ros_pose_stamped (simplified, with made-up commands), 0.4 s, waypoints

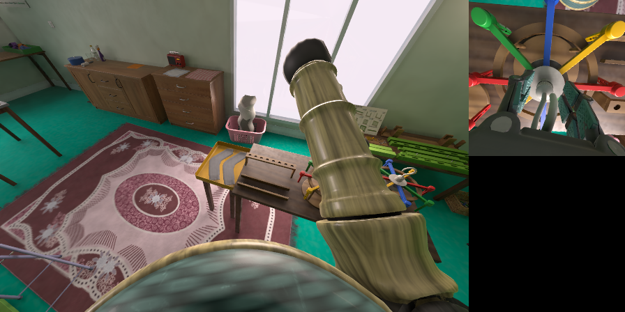R 563 -612 174, 0 -1 -100, 66 75 -1, 56. Base. Head -8 46. Camera 130 -11 871, 69 -10 -72, -14 -99 0
pose: {position: {x: 0.5630, y: -0.6123, z: 0.1740}, orientation: {x: 0.352, y: 0.936, z: -0.004, w: 0.003}}
gripper: {position: 0.0561}
base: {forward: 0.0000, left: 0.0000, turn_left: 0.000}
head: {pan: -0.138, tilt: 0.804}

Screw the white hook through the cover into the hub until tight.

pose: {position: {x: 0.5625, y: -0.6132, z: 0.1740}, orientation: {x: 0.166, y: 0.986, z: -0.003, w: 0.003}}
gripper: {position: 0.0803}
base: {forward: 0.0001, left: 0.0000, turn_left: 0.000}
head: {pan: -0.135, tilt: 0.805}
